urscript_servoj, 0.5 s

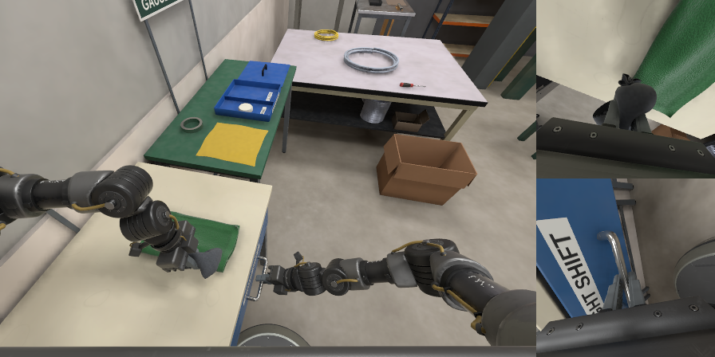R joints 39 21 -110 82 4 -9 -47, 354 24 722, 16 75 -64, -14 -63 -77, 12. L joints 69 45 -93 131 -70 -17 80, 341 195 942, -6 -27 -96, 100 -2 -6, 16. Torso joints 856. Base. Head 0 50. Camera 127 0 1548, 64 0 -77, 0 -100 0
servoj([0.6812, 0.3735, -1.9277, 1.4360, 0.0616, -0.1555, -0.8128]) # right
rq_move(228) # right
servoj([1.2109, 0.7771, -1.6296, 2.2852, -1.2214, -0.3041, 1.3900]) # left
rq_move(218) # left
set_torso([0.856])
set_base([0.000, 0.000, 0.0000])
set_head([-0.0010, 0.8725])

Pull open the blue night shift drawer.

servoj([0.6742, 0.5664, -1.9708, 1.5407, 0.1226, -0.0767, -0.8789]) # right
rq_move(254) # right
servoj([1.1520, 0.5896, -1.6191, 2.2123, -1.1855, -0.3687, 1.4089]) # left
rq_move(235) # left
set_base([0.000, 0.000, 0.0002])
